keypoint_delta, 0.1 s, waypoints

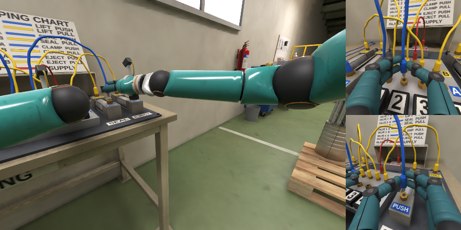R -234 76 506, -87 11 48, 48 -3 87, 8, tips 0 -13 144, 12 11 146, -12 13 146. L -388 98 389, -81 12 58, 59 9 80, 8, tips 0 13 145, 12 -11 146, -12 -12 147. Base. Head -25 20. Camera 199, 0 34 94, 100 0 0

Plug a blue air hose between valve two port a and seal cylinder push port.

R501515500503501507496502493t500520490i500483492m500484493 L501515501495500494504502506t500481491i500516493m500518491 B500500500 E500496
